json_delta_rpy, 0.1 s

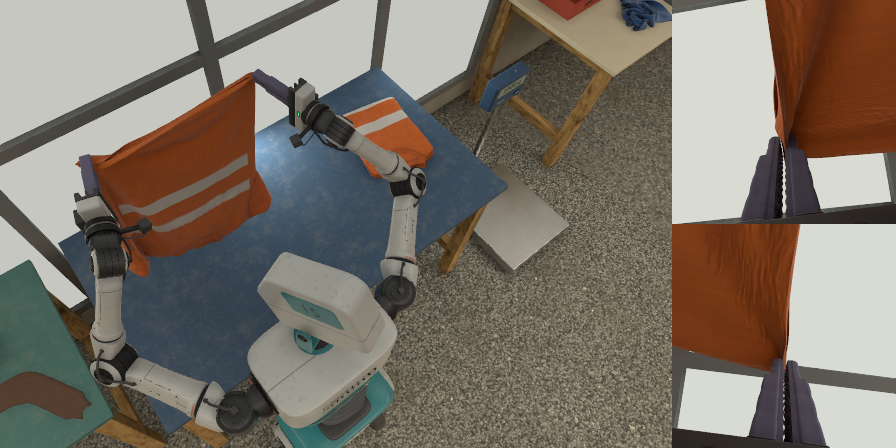R 629 -244 728, 97 23 4, -4 -1 100, 3. L 640 208 727, 96 -28 4, 4 -1 -100, 4. Base. Camera -229 217 1684, 37 -32 -87, -62 -79 3

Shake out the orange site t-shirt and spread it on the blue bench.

{"right": {"position": {"x": -0.2, "y": 0.1, "z": -1.7}, "grip": 0.00}, "left": {"position": {"x": 0.1, "y": -0.1, "z": -1.8}}}
